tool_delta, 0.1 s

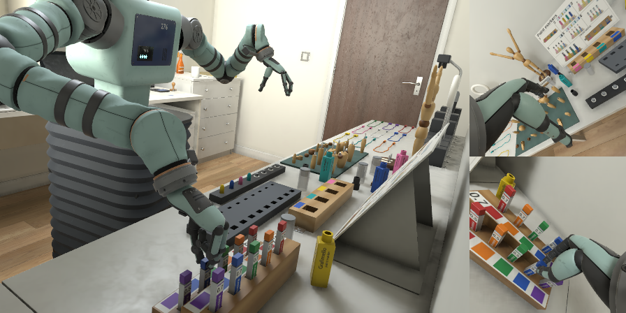R -14 308 460, 2 100 1, 81 -1 -59, 1, tips 14 30 104, 13 49 105, 6 38 53. L 151 129 1238, 0 100 0, -91 0 40, 81, tips 13 10 103, 18 -89 104, 3 -90 105. Base. Camera 396, 3 29 96, 100 -10 0

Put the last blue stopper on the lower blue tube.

R500500501500500500502t500498500i500501500m500499501 L500500500500500500500t500500500m500500500 B500500500
